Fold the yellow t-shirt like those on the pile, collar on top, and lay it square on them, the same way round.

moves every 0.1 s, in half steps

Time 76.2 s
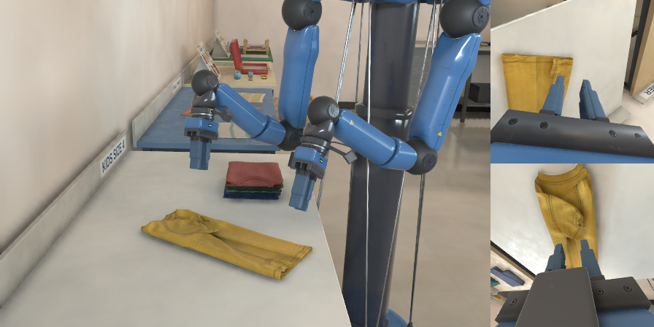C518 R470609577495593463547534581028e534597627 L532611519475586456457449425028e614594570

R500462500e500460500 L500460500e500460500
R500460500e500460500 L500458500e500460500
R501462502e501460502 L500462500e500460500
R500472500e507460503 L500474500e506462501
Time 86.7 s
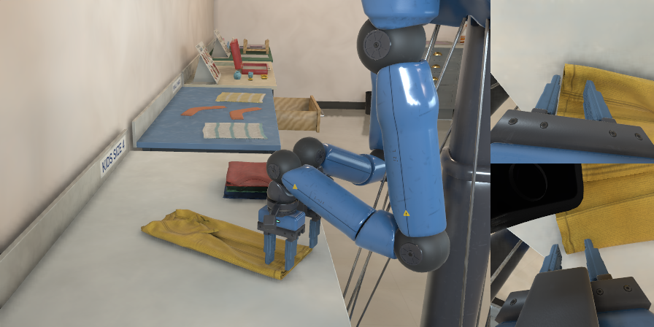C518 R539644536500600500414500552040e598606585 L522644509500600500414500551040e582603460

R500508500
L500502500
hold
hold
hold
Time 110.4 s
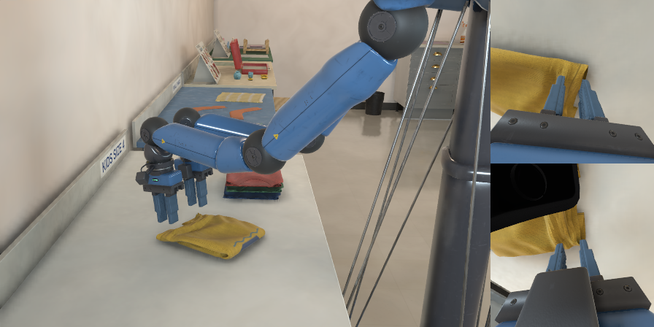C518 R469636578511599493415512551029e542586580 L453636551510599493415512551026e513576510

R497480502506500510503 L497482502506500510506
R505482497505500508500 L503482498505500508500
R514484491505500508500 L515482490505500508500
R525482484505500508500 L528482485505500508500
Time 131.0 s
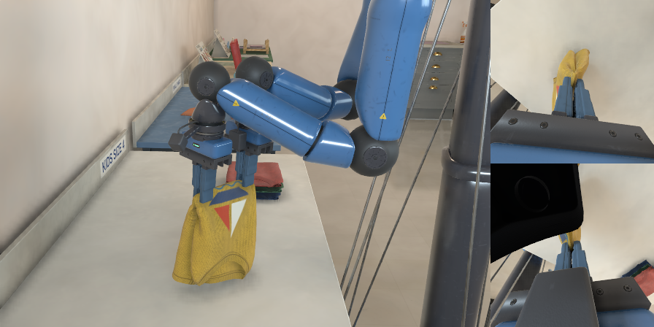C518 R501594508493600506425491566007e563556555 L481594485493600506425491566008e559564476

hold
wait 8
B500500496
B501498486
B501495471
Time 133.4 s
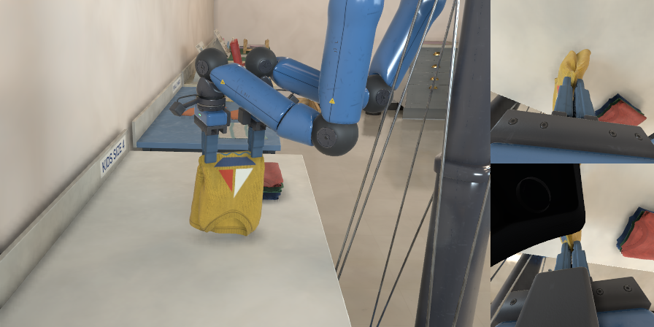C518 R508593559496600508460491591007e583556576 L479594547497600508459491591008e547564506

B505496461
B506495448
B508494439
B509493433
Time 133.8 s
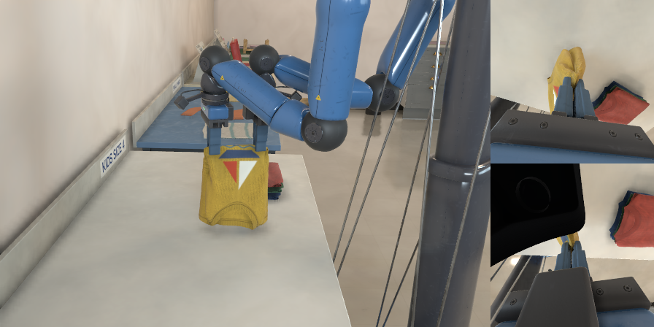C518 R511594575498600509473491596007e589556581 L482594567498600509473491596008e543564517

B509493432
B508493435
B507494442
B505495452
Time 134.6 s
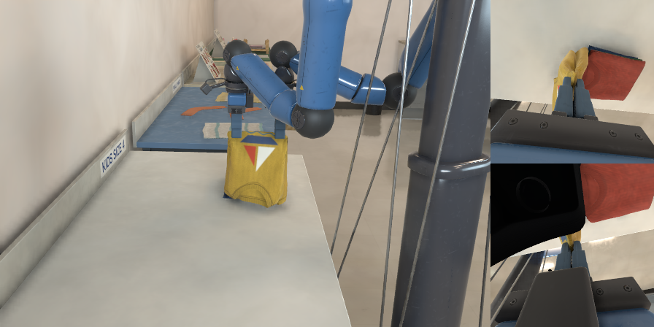C518 R526594604500600509500491600007e602556589 L495594604500600509500491600008e540564539

hold
hold
hold
hold
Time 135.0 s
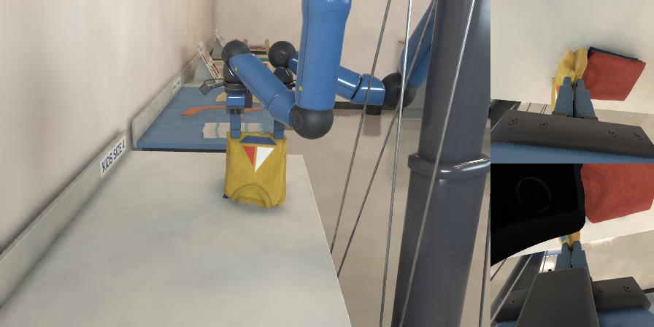C518 R525593603500600509500491600007e602556589 L494594603500600509499491600008e540564538

hold
hold
hold
hold
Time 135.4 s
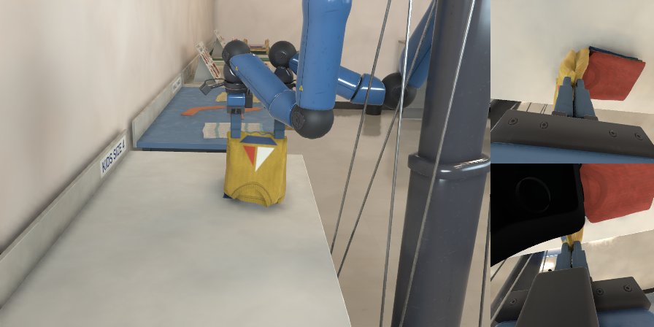C518 R525594603500600509500491600007e602556589 L494594603500600509499491600008e540564539

hold
hold
hold
hold
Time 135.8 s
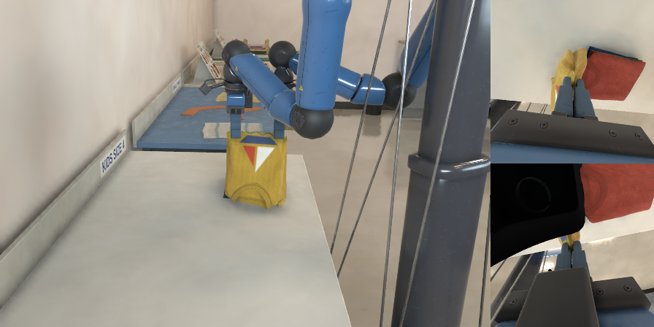C518 R525594603500600509500491600007e602556589 L494594603500600509499491600008e540564539

hold
hold
hold
hold
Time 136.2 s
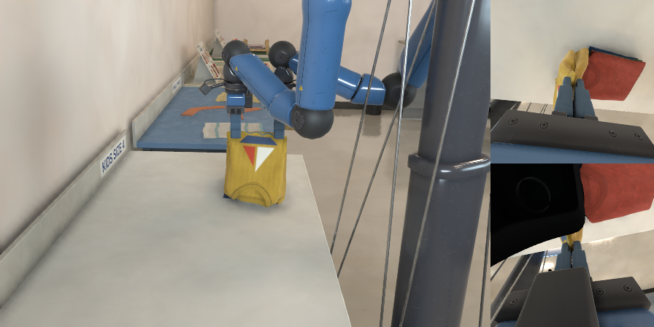C518 R525594603500600509500491600007e602556589 L494594603500600509499491600008e540564539

hold
hold
hold
hold
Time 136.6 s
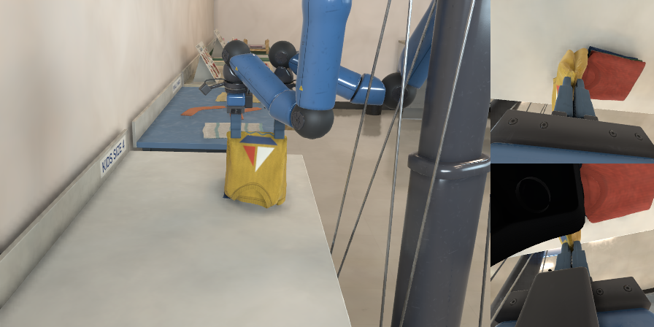C518 R525594603500600509500491600007e602556589 L494594603500600509499491600008e540564539

hold
hold
hold
hold
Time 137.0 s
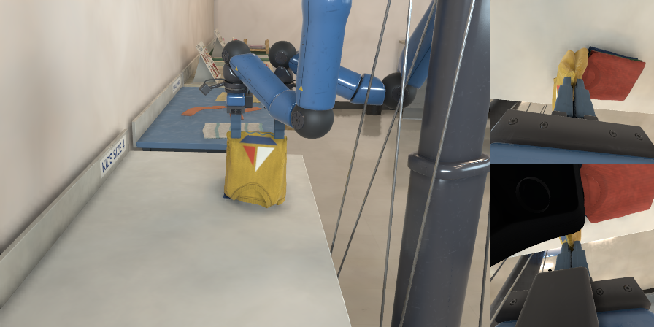C518 R525594603500600509500491600007e602556589 L494594603500600509499491600008e540564539

hold
hold
hold
hold
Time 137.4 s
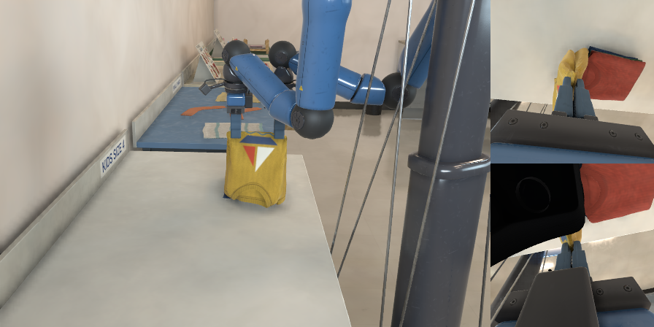C518 R525594603500600509500491600007e602556589 L494594603500600509499491600008e540564539

hold
hold
hold
hold
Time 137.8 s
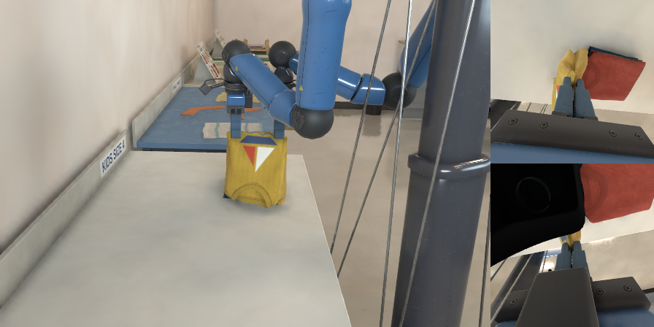C518 R525594603500600509500491600007e602556589 L494594603500600509499491600008e540564539

hold
hold
hold
hold
R500500507 L500500507
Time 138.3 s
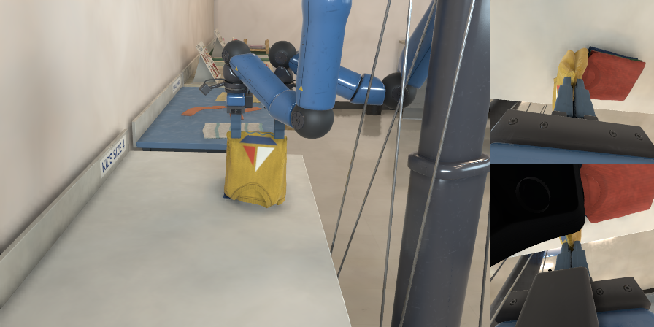C518 R525594603500600509500491600007e602556589 L494594603500600509499491600008e540564539

R501500516 L501498516
R499498522 L499498522
R499498524 L499500524
R500500526 L500500526
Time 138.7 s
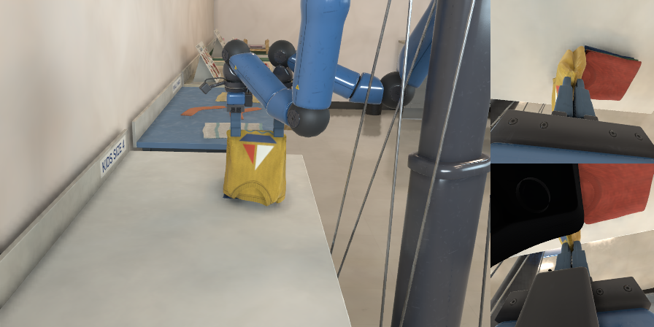C518 R525593608500600509500491600007e601556590 L494594608500600509499491600008e538564541

R501500528498500501500 L501498528498500501500
R499498529 L499498529
R499498532 L499498532
R500500533 L500498533
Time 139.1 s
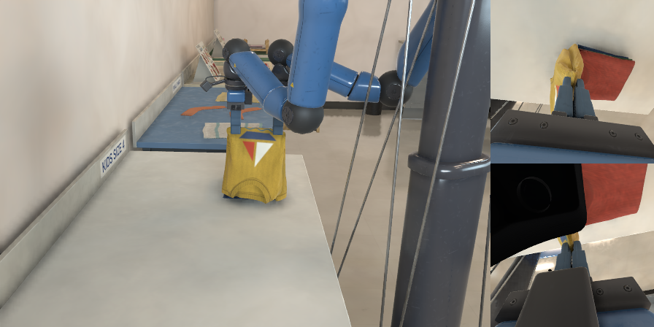C518 R525593615500600508500492600007e600555593 L494593615500600508499492600008e535563546

R499500536499500498500 L500500533
R499500536 L499500536499500498500
R500500538 L498500539497500499500
R499498540498500501500 L499498540
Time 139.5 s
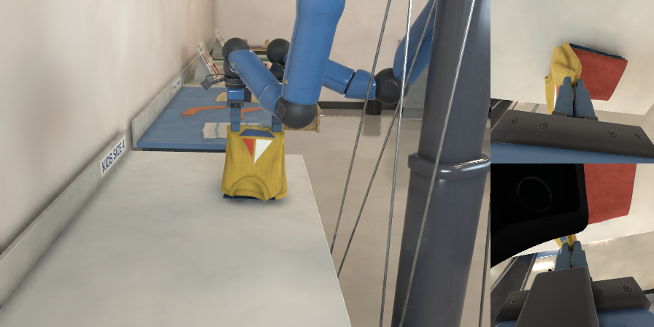C518 R524594623500600507499493600007e599554596 L494594623500600507499493600008e532562553

R501500542 L501500542
R501502542498500501500 L501500542498502501500
R499502543 L499500543497502499500
R500502545497500499500 L497502544
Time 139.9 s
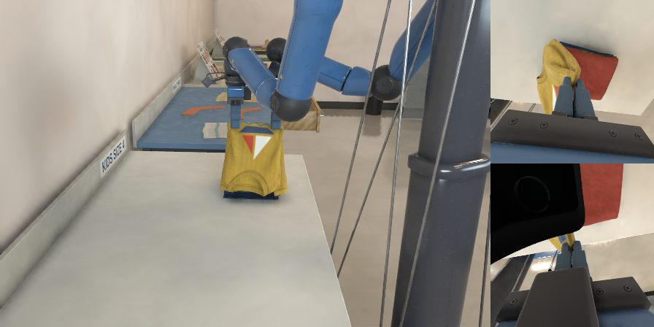C518 R524594633500600505499495600007e597553600 L493594632500600505500495600008e529559561

R499502543 L500504545498500501500
R499504540 L501504542498500501500
R499504540498500501500 L498504539497500499500
R499506536496500500500 L499506536497500499500
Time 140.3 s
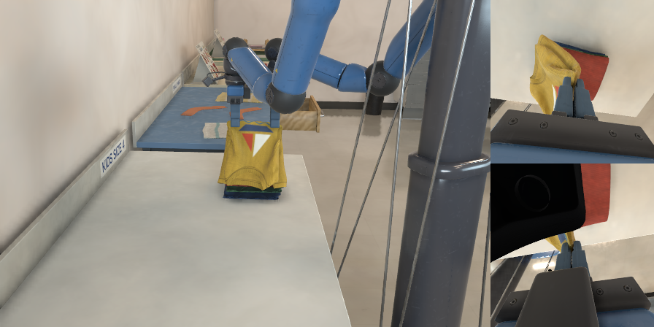C518 R524595642500600503499497600007e595550605 L493595642500600503500497600008e526556569

R500508533496500500500 L500506533496500500500
R500510531496500500500 L500510531496500500500
R501514528496500500500 L501514528496500500500
R500516526496500500500 L500516526496500500500
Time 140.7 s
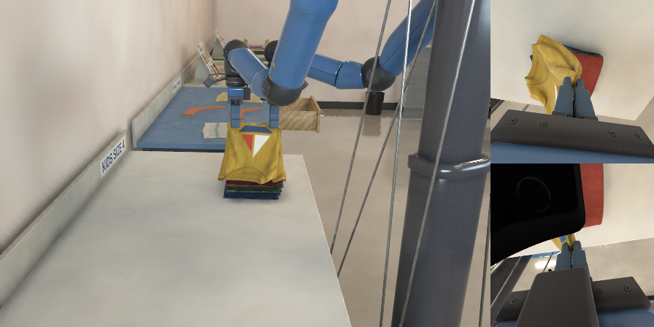C518 R524598649500600499499501600007e593548609 L493598648500600499499501600008e525553576

R499518524496500500500 L500516526496500500500
R499518524496500500500 L500518523496500500500
R500516523494500499500 L499518522496500500500
R501518521493500500500 L499518522496500500500
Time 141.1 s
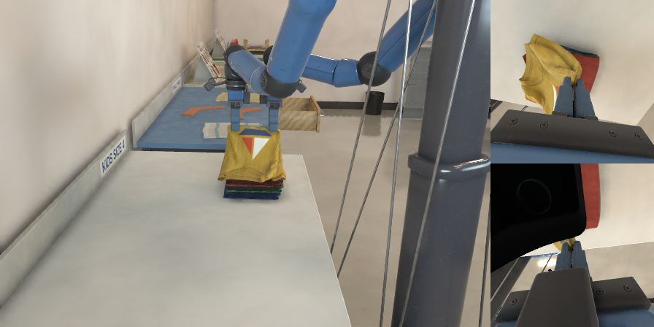C518 R524602654501600495499505600007e591545613 L493602654500600495499505600008e523549582

R501518521 L501518521496500500500
R500518519496500500500 L500518519496500500500
R499518517496500500500 L499518517496502500500
R501518516496500500500 L499518517496502500500
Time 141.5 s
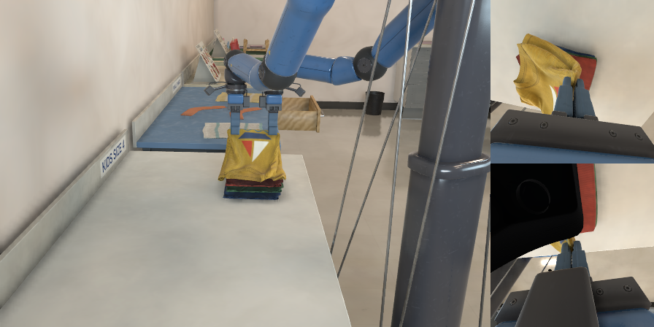C518 R524607658500600491499509600007e589542618 L493607658500600491500509600008e522545588

R501520516 L501518516496500500500
R500518514497500499500 L501518513
R500518512496500500500 L500518512497500499500
R500516512 L500516512496500500500
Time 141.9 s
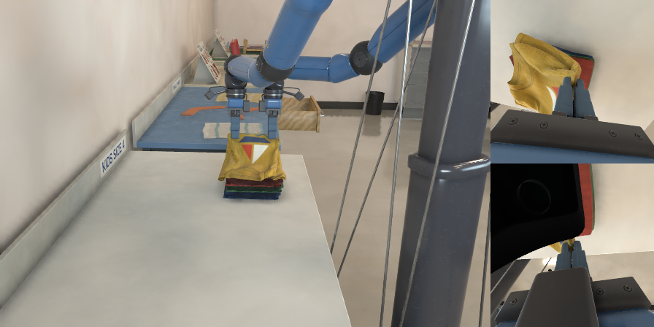C518 R523611661500599488499512599007e587538621 L493611661500599488500512599008e520540593

R502516511497500499500 L500516512
R501514509497500499500 L501514509497500499500
R502512506498500501500 L502512506
R501508502 L500508504
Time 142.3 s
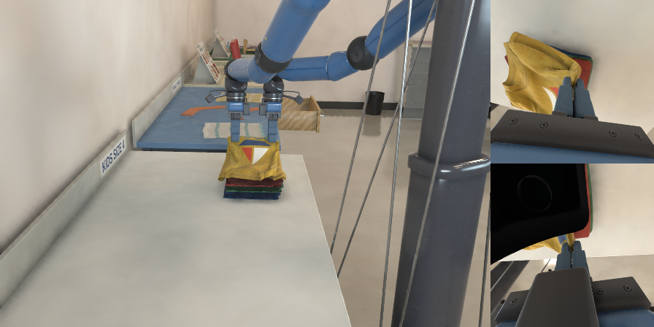C518 R524614663500599487499513599007e585535624 L493614663500599486499514599008e519535598

R500502500 L500502500
hold
hold
hold
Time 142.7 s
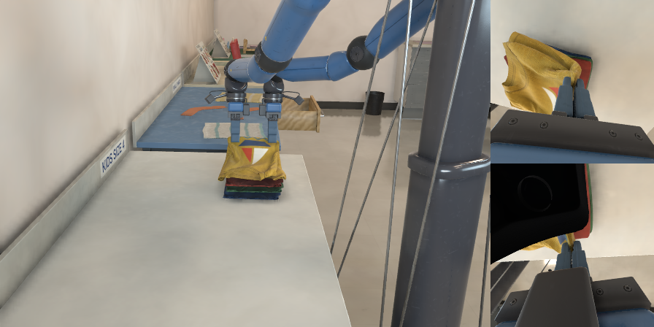C518 R524614663500599487499513599007e585535624 L493614663500599487500513599008e519535598

R502498503498498501500 L502496499498498501500
R503496505498496501500 L503494498498494501500
R504494507499494498500 L505492497500492500500
R506494506499492498500 L507494496499492498500
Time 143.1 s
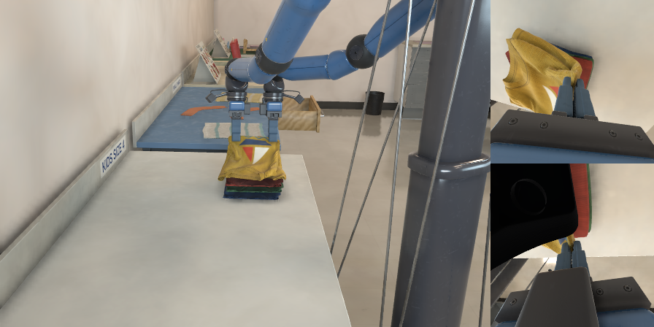C518 R524613664501599486496514599007e585534625 L494613662501599486495514599008e520536597

R506494506500492500500 L505494497500492500500
R504496507500492500500 L505496497498492501500
R504496507500492500500 L507498496498492501500
R504498507500490500500 L505498497500490500500
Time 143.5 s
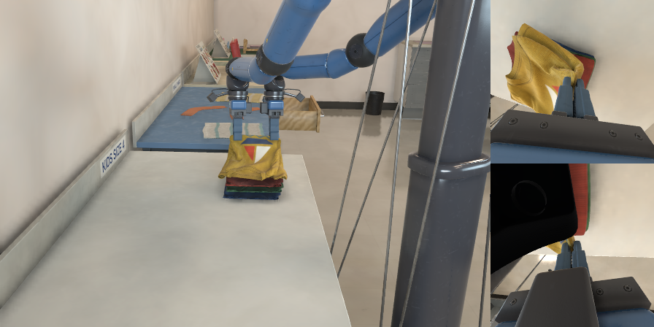C518 R525613665502599486489514598007e585534626 L495613662501599486489514598008e520536597

R504500507500490500500 L505500497500490500500
R502498506500492500500 L504500495499492498500
R500500504 L503502498
R499504503500498500500 L500502500500498500500
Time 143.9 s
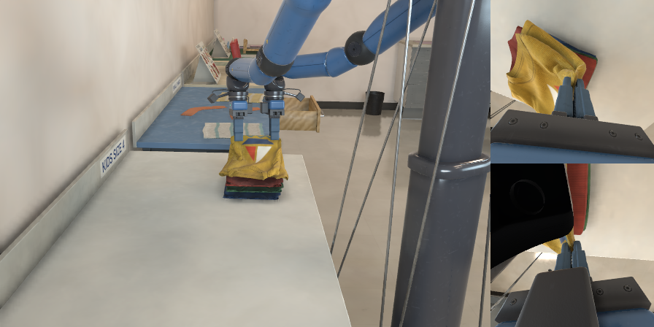C518 R526613667503599486485515598007e584532627 L495613661502599486484515598008e520537596

R497506502 L497504502498500501500
R496506500497500499500 L494508502497500499500
R496508500 L494508502
R496508500 L494508502
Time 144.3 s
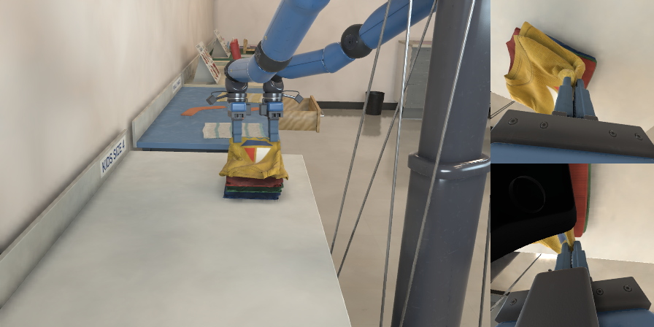C518 R525615667503599484484516597007e581528630 L494615662503599484484516597008e519534599

hold
hold
hold
hold
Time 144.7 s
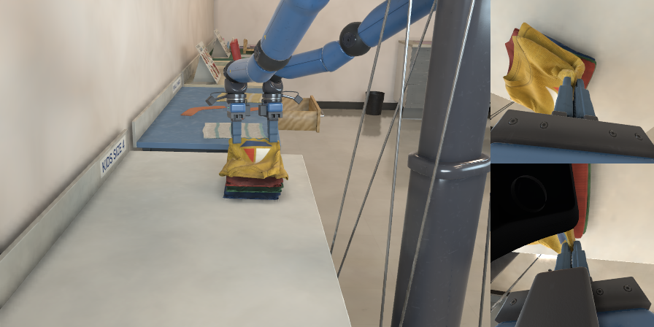C518 R524615667503599484484516597007e580526630 L494615662503599484484516597008e519534599

R500500500
hold
hold
hold
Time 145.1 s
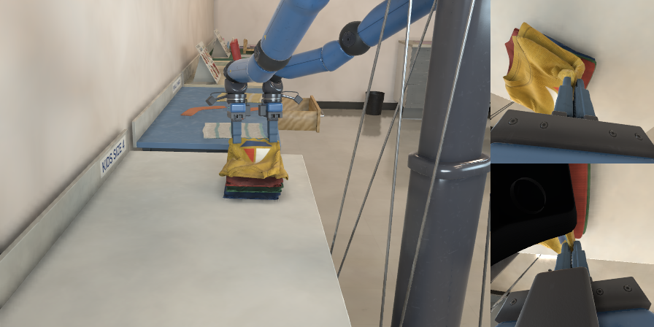C518 R524615667503599484484516597007e580526630 L494615662503599484484516597008e519534599

hold
hold
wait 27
R501500497 B501500500
R502500496498502501500 L503500498498502501500 B502499501
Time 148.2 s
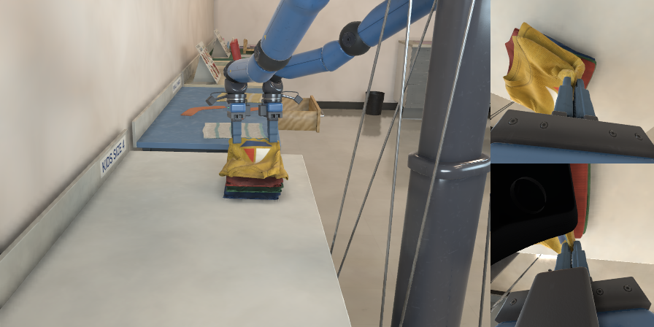C518 R524615667503599484484516597007e580526630 L494615662503599484484516597008e519534599

R504500495 L505500497 B503498503
R506500494 L504500495 B504497504
R507500493500502500500 L506500494500502500500 B506496504
R508500490 L508500490 B507495505
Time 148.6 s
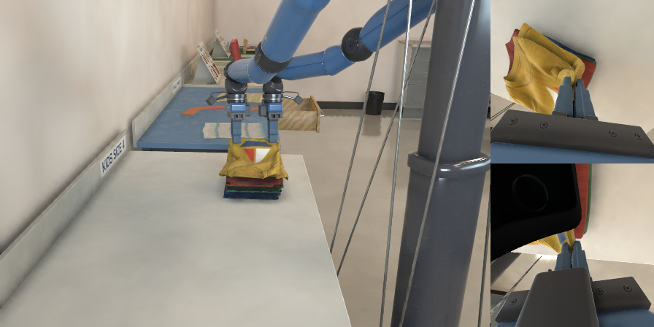C518 R524615667502599484485516597007e582531630 L494615662502599484484516597008e519535599

R509498487500502500500 L509498492500502500500 B508495506
R510500486500504500500 L510500489500502500500 B508494507
R511500484 L511500488500504500500 B510494508
R513500483500502500500 L512500485 B511493509
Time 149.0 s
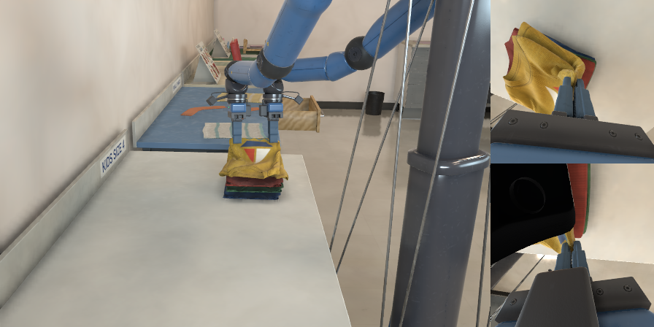C518 R525615667503599484485516597007e585537631 L494615662502599484484516597008e521540598

R513500483500504500500 L512498485500504500500 B511493509
R513500483500504500500 L512500485499504498500 B512492510
R514500482500504500500 L512500485499504498500 B513492510
R515500479500504500500 L514500484500504500500 B513491510
